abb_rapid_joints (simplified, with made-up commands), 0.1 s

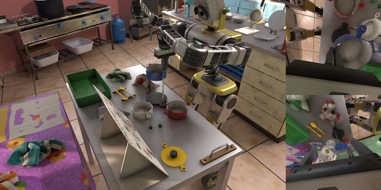R joints 85 80 -49 117 121 -101 -29, 332 -283 309, 11 41 -91, -97 26 0, 110. L joints 102 6 -84 106 103 -94 9, 305 -50 207, -1 0 -100, 100 -3 -1, 5. Torso joints 427. Base. Camera 904 879 757, -36 -75 -56, -89 46 -4
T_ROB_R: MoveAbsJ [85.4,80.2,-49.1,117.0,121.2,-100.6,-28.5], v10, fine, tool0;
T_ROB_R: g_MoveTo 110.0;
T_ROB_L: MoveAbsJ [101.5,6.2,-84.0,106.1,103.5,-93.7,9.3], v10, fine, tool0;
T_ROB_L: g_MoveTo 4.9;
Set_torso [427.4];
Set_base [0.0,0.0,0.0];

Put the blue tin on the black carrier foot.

T_ROB_L: MoveAbsJ [101.1,6.1,-84.6,106.3,102.7,-93.3,9.7], v30, fine, tool0;
T_ROB_L: g_MoveTo 0.0;
